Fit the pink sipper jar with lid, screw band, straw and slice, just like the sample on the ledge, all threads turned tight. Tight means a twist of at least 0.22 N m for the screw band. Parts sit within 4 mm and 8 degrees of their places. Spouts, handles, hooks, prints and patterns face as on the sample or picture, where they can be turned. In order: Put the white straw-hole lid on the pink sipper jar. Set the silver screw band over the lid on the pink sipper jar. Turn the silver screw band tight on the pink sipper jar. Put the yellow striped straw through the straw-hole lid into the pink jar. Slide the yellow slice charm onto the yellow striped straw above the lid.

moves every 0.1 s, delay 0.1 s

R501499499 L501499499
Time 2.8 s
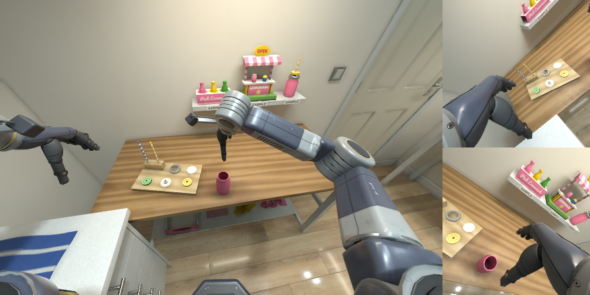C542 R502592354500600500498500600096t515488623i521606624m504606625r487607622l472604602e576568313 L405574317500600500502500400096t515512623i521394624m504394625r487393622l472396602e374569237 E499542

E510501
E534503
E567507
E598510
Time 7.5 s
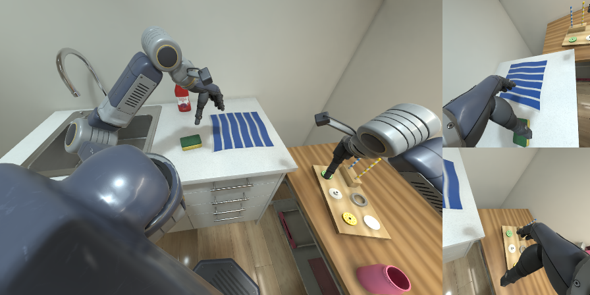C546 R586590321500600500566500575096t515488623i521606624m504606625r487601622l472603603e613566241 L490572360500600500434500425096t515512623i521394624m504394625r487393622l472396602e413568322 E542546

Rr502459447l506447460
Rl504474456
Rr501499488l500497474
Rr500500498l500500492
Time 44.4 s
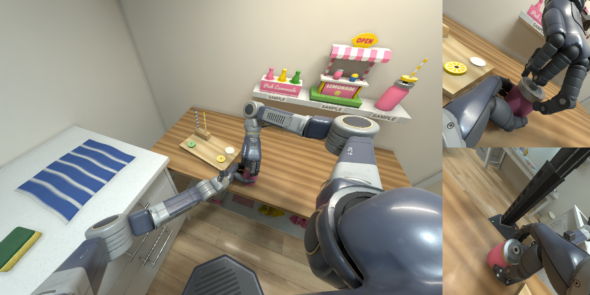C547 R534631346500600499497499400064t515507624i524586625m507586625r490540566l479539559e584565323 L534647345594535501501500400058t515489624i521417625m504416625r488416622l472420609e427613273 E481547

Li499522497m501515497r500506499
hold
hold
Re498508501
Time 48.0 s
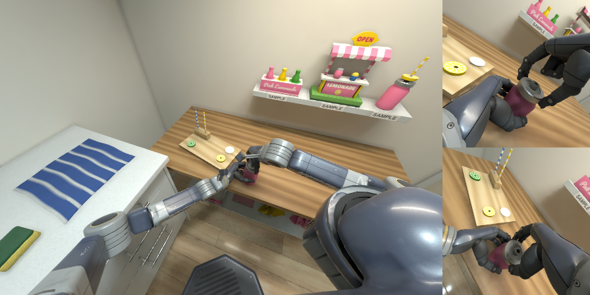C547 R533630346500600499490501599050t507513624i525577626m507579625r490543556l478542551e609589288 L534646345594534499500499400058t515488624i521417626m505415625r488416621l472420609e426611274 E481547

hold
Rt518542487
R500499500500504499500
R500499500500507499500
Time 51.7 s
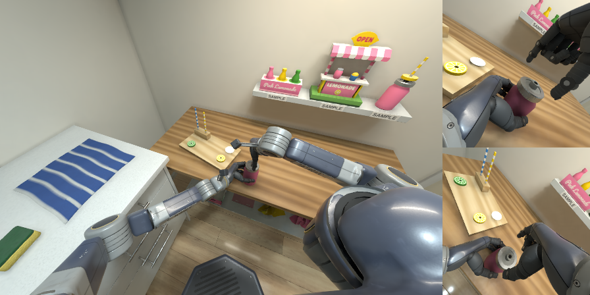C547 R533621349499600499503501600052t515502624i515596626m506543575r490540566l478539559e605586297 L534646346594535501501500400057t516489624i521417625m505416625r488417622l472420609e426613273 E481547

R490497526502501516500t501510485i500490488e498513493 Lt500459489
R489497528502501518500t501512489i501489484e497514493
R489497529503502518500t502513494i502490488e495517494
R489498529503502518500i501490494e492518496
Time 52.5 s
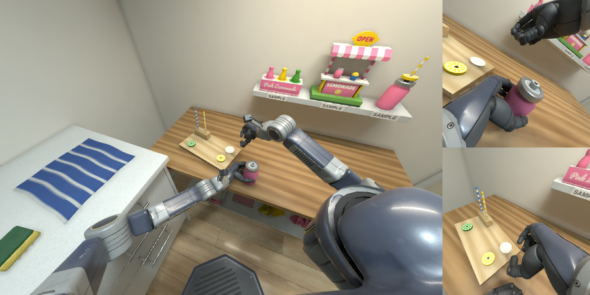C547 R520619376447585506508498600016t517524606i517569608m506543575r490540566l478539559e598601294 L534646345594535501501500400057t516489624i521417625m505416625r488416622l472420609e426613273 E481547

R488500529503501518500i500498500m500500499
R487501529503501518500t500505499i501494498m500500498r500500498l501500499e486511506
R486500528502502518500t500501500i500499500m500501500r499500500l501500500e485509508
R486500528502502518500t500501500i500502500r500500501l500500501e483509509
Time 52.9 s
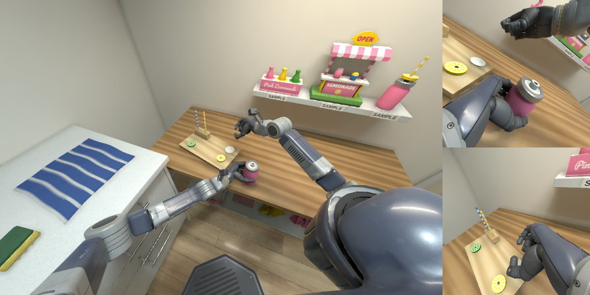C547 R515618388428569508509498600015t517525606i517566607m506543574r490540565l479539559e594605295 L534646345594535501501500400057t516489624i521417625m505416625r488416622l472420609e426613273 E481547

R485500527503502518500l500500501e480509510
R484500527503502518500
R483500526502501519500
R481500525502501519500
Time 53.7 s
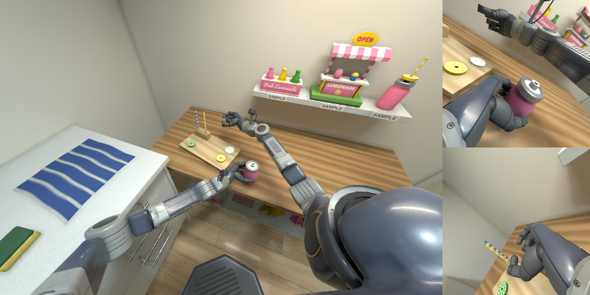C547 R496618413402516515515499599015t517526606i517568607m506544574r490540566l479539560e564616305 L534646345594535501501500400057t516489624i521417625m504416625r488416622l472420609e426613273 E481547

R471500505502501512500
R475500503501501507500 Lt499459489
R485498501
hold
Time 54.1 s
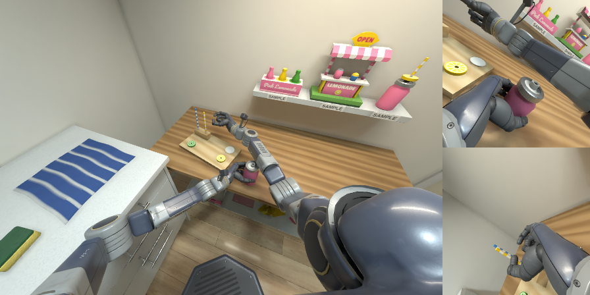C547 R485618415401500516516500599015t517526606i517568607m506544574r490540566l479539560e553617306 L535646345594535501501500400057t515489624i521417625m504416625r488416622l472420609e426613273 E481547

hold
hold
hold
R493498500t500503500i500497500
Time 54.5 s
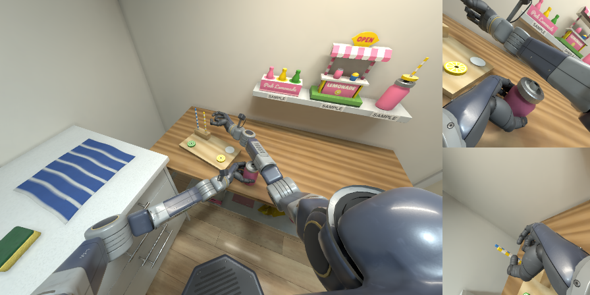C547 R485617415401500517517500599015t517526606i517568607m506544574r490540566l479539560e553617306 L534646345594535501501500400057t514489624i521418625m504416625r488416622l472420609e426613273 E481547

R487497501r500500499
R481497502t500509497i501492497m500500497r500500498l500500498
R479498502t500501500i500498500m500499500r499500500l501500500 Lt502459489i500522497m500515497
R483498501t501506498i501493498m500500498r500500499l500500499
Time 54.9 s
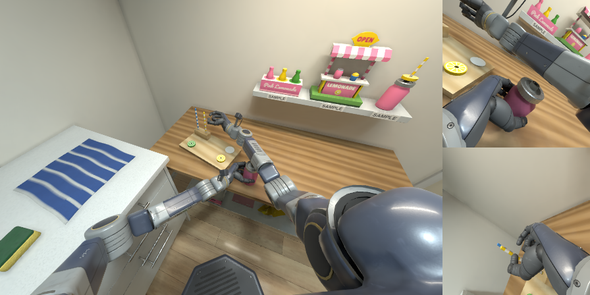C547 R478617417401500517517500599007t517532605i518563606m506544573r490540565l479539559e548616309 L534646345594535501501500400057t514489624i521418625m504416625r488416622l472420609e426613273 E481547

R489498500t500497502i499502502m500500502r500500501l500500501
R494498499
R498499499
Ri500501500
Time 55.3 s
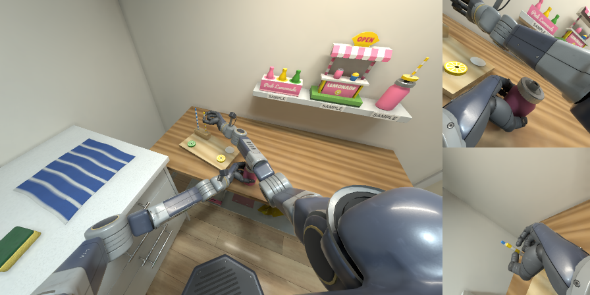C547 R474617417401500517517500599008t517530606i518564608m506544574r490540566l479539559e546615309 L535646345594535501501500400057t515489624i521418626m504416625r488416622l472420609e426613273 E481547

hold
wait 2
R501499498
hold
hold
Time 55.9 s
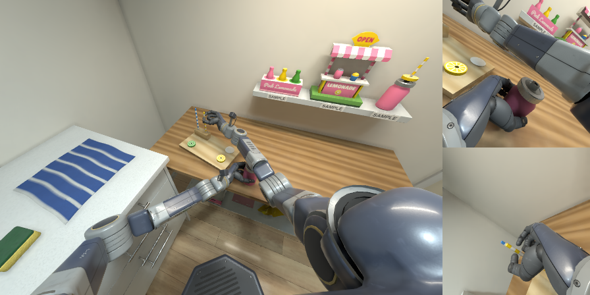C547 R474617417401500517517500599009t517529607i518564608m506544574r490540566l479539560e547615309 L535646345594535501501500400057t515489624i521418626m504416625r488416622l472420609e426613273 E481547

hold
Rt500505500i500495500 Lt503459489
hold
Ri500495500
Rt500502500i500495500
Ri500495500
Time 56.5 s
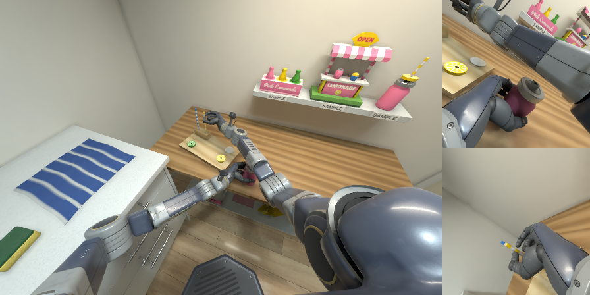C547 R474617417401500517517500599003t517534607i518560608m506544574r490540566l479539560e547615309 L534646345594535501501500400057t515489624i521418626m504416625r488416622l472420609e426613272 E481547

Rt500502500i500495500
Rt500503500i500495500
Rt500501500i500497500
Rt501503497i501496497m500500499r500500499l500500499
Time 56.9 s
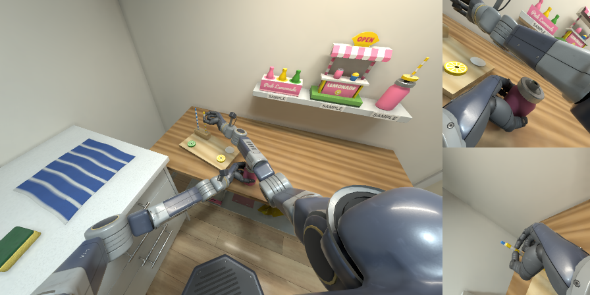C547 R474617417401500517517500599000t517535607i519555609m506544574r490540566l479539560e547615309 L535646345594535501501500400057t515489624i521418626m504416625r488416622l472420609e426613272 E481547

Rt501508495i502492494m500500497r500500497l501500497
Rt502511493i503489492
Rm500500497r500500497l501501497
R500494499t501511495i502489494m500500497r500500497l501500497
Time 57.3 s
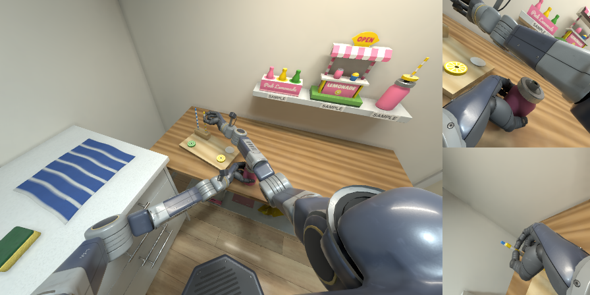C547 R474617417401500517517500599000t518537605i519554607m506544572r490540563l479539557e547615309 L535646345594535501501500400057t515489624i521418626m504416625r488416622l472420609e426613272 E481547

R500486499m500500497l500500498e508496504
R500474498m500500497r500500497l500500498e514493507
R500462498i502489493m500500497l500500498e519489510
R505458493500497500500t501511494m500500497r500501497l500501498e526486510
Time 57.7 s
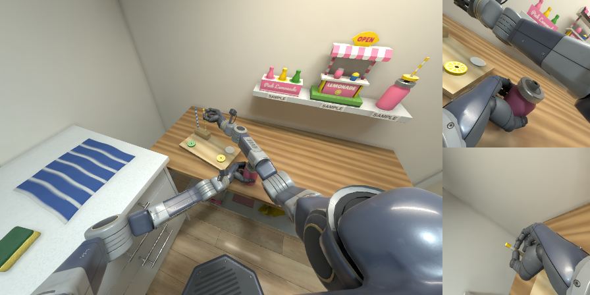C547 R475609417401500517517500599000t518537606i520553608m506544568r490540560l479540554e553613312 L535646345594535501501500400057t515489624i521418626m504416625r488416622l472420609e426613272 E481547

R513463483500494501500e533489504
R521472473500492501500m500500497l500501499e536496494
R527482464500491501500r499501499l500501499e536503484
R530488460500491501500
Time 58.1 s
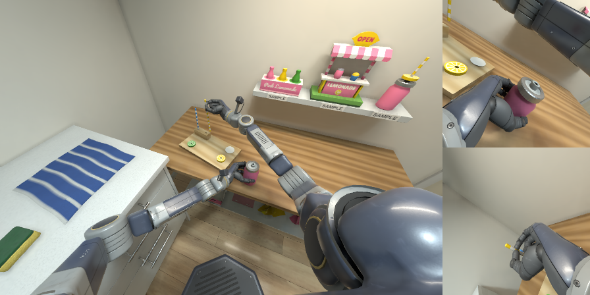C547 R482594408400499508508500600000t517537606i519553608m506544564r490541557l479541552e569610309 L534646345594535501501500400057t515489624i521418626m504416625r488416622l472420609e426613272 E481547

R531489459500491501500m500501499r500501499l500501499
R531489459500491501500
R530490459501491501500e521508473
R530490459501490501500i503489492r499501499
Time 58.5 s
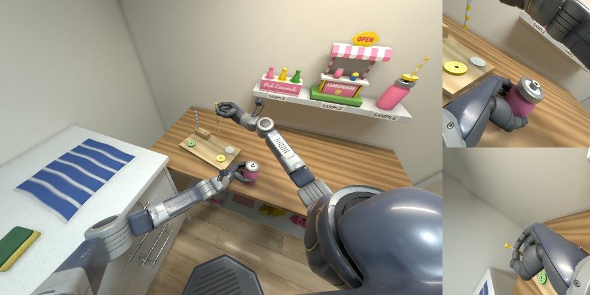C547 R494591393400498497497501600000t517537606i519553608m506545563r490542557l478542551e578614300 L534646345594535501501500400057t515489624i521418626m504416625r488416622l472420609e426613273 E481547

R531489459500490501500
R531490459500491501500
R531489459501491501500e512505474 Lt504459489
R532489459501490501500e511503476
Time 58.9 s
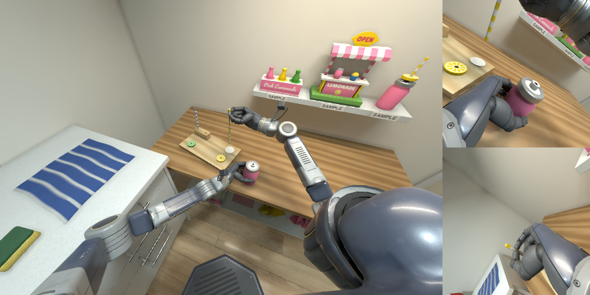C547 R508587375401497485485501599000t517537605i519553608m506545563r489542556l478542551e585617287 L534646345594535501501500400057t515489624i521418626m504416625r488416622l472420609e426613273 E481547

R532490459501490501500e508504477
R531491460500491502500e506504477
R530493461500491502500e505503478
R525497466501492501500e502503481
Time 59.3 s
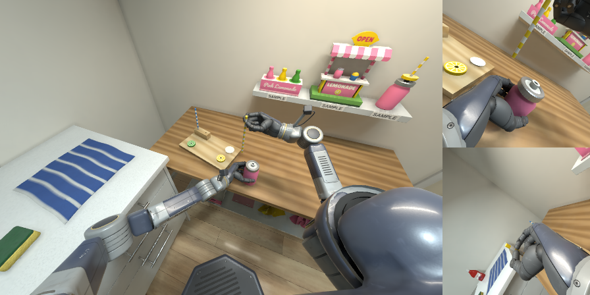C547 R523582355405495471471501596000t517537605i519553608m506545563r489542556l478542551e590619273 L534646345594535501501500400057t517489624i521417626m504416625r488417622l472420609e426613273 E481547

R519501474e499504484
R512503484
Lt501459489
R500499497
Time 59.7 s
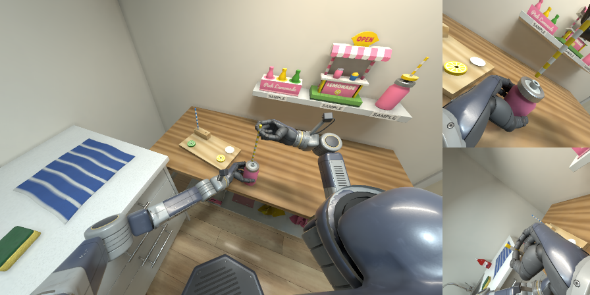C547 R531583346406495466466500594000t517537605i519553608m506545563r489542556l478542551e589621268 L534646346594535501501500400057t517489624i521417626m504416625r488417622l472420609e426613273 E481547

hold
R500499499
hold
hold
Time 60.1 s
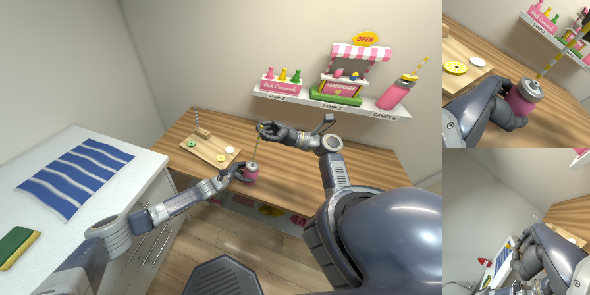C547 R531583346406495465465500594000t517537605i519553608m506545563r489542556l478542551e589621268 L534646345594535501501500400057t517489624i521417626m504416625r488417622l472420609e426613273 E481547

R500500496t502510495r500501500
R501501494
R501502495
R500503497
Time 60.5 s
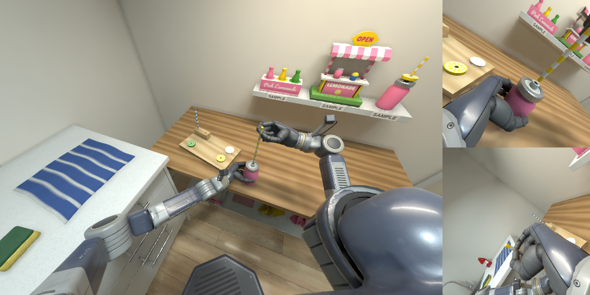C547 R531584344406495465465500594000t518537606i519553608m506545563r490543556l478542551e589621267 L534646345594535501501500400057t517489624i521417626m504416625r488417622l472420609e426613273 E481547

R499503499
R499503499
R499503499
R499503499 Lt500459489
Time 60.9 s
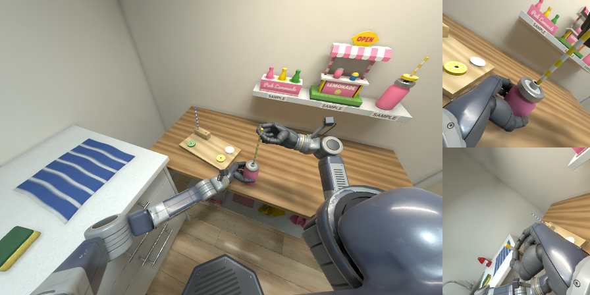C547 R531585344406494465465500594000t518537606i519553608m506545563r490543556l478542551e588622266 L534646345594535501501500400057t517489624i521417626m504416625r488417622l472420609e426613273 E481547

hold
hold
R500501499
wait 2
R499497499i503488491
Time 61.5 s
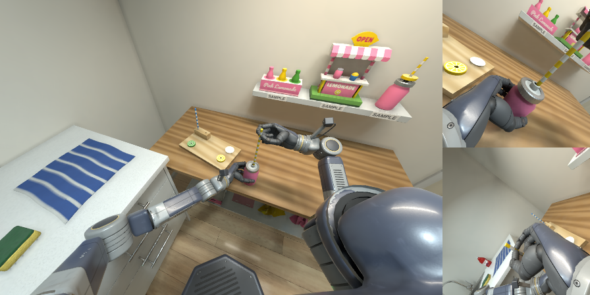C547 R531586344406495465465500594000t518537606i519553608m506545563r490543556l478542551e588622266 L534646346594535501501500400057t515489624i521418626m504416625r488416622l472420609e426613273 E481547

R499494500
R498495501
R497499502
R498500502
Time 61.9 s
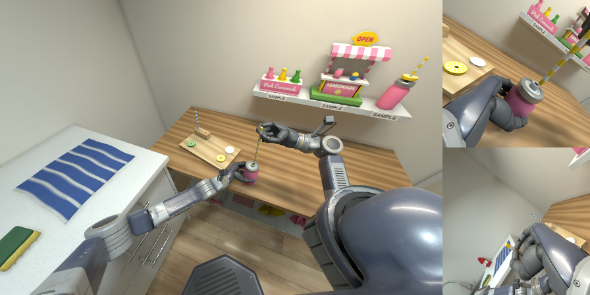C547 R531584345406495465465500594000t518537606i519553608m506545563r490543556l478542551e588622267 L534646346594535501501500400057t515489624i521418626m504416625r488416622l472420609e426613273 E481547

hold
hold
hold
R498499499 Lt503459489
R496500500
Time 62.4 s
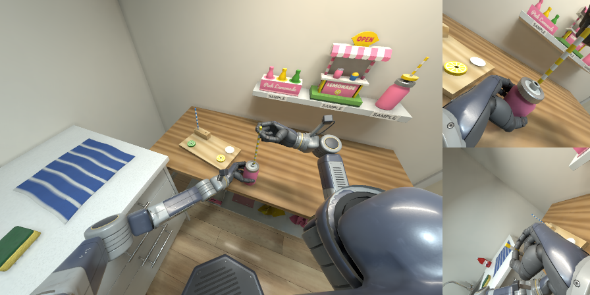C547 R531585346406495465465500594000t518537606i519553608m506545563r490543556l478542551e588622268 L534646346594535501501500400057t515489624i521418626m504416625r488416622l472420609e426613273 E481547

R496501500
R498502499
R499503498
R500503498t501510496
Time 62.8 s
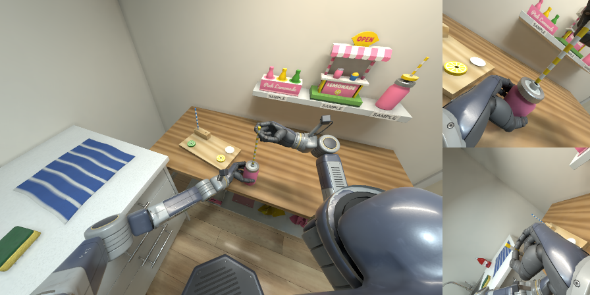C547 R530585346406495465465500594000t518537606i519553608m506545563r490543556l478542551e588622268 L534646345594535501501500400057t515489624i521418626m504416625r488416622l472420609e426613273 E481547

R500502499
hold
hold
hold
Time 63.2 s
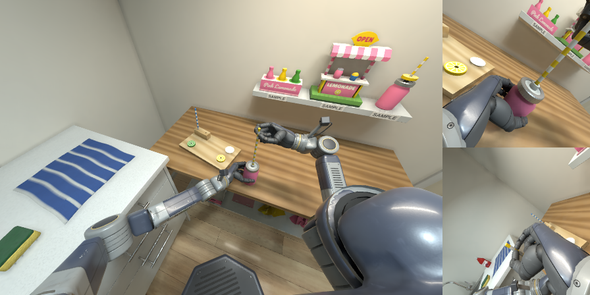C547 R530586346406495465465500594000t518537606i519553608m506545563r490543556l478542551e587622267 L534646346594535501501500400057t515489624i521418626m504416625r488416622l472420609e426613273 E481547

hold
R501504499
R503510501
R503516502
